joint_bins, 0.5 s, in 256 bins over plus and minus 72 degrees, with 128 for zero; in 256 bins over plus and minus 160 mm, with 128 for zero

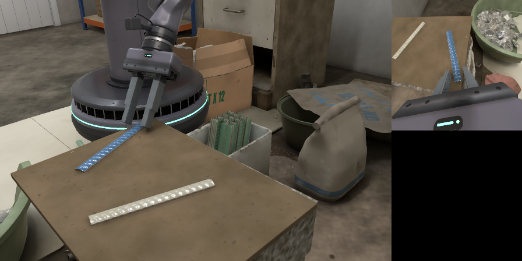R joints 18 115 75 57 -52 24, 352 -237 327, 21 -58 -79, -94 -35 0, 36. Torso joints 27. Camera 935 -594 653, -66 58 -47, 67 74 -4

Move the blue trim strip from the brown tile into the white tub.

128 128 127 129 128 128 0 128
